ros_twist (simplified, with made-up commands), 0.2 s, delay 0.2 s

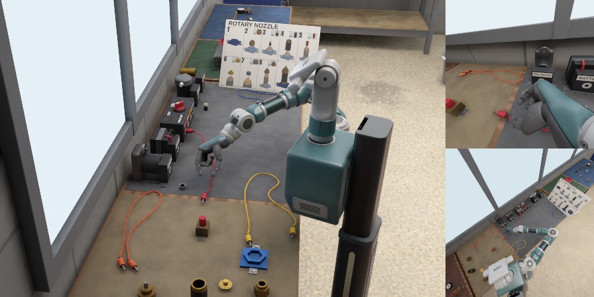R 447 -47 68, -23 65 -73, 95 32 -1, 16, tips 15 25 124, 15 69 125, 7 44 74, -10 40 66, -21 39 59. Base. Camera -312 1356 1128, 38 -77 -52, -89 -45 0

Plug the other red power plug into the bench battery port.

twist: {linear: {x: -0.003, y: 0.001, z: -0.003}, angular: {x: -0.01, y: 0.01, z: 0.00}}
gripper: {position: 0.016}
thumb: {thumb_x: 0.000, thumb_y: 0.000, thumb_z: 0.000}
index: {index_x: 0.000, index_y: 0.000, index_z: 0.000}
middle: {middle_x: 0.000, middle_y: 0.000, middle_z: 0.000}
ring: {ring_x: 0.000, ring_y: 0.000, ring_z: 0.000}
little: {little_x: 0.000, little_y: 0.000, little_z: 0.000}
cmd_vel: {linear: {x: 0.000, y: 0.000}, angular: {z: 0.00}}
